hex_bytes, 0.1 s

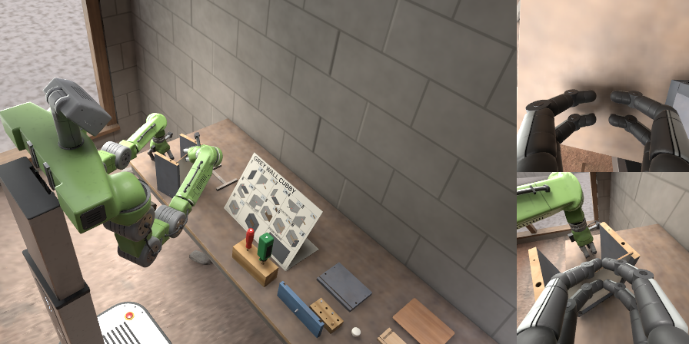R -177 1304 1522, -36 57 74, 90 0 44, 0, tips 18 -7 146, 18 6 146, -18 7 146, -18 -6 146. L -346 1525 1692, 3 100 4, 83 0 -56, 18, tips 18 17 131, 18 -17 130, -18 -17 130, -18 17 130. Base. Camera 2340, 6 67 74, 100 -8 0

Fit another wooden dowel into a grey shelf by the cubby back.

800800800800800800FFF8008008008008008008008008008008008007FE80082E800800800DB8800800800800800800800800800800800800800800800
